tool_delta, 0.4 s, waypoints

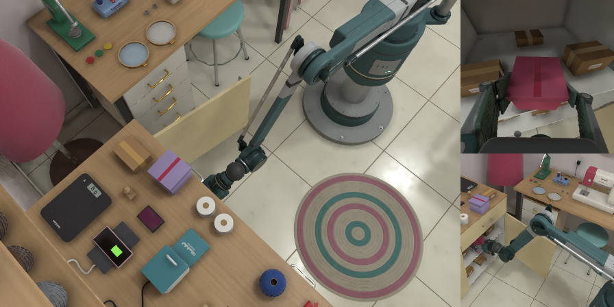R -205 1838 443, -71 56 -43, -52 0 86, 113. Camera 1906, -1 93 37, 100 1 0

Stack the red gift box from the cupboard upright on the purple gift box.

R505500484500500500496
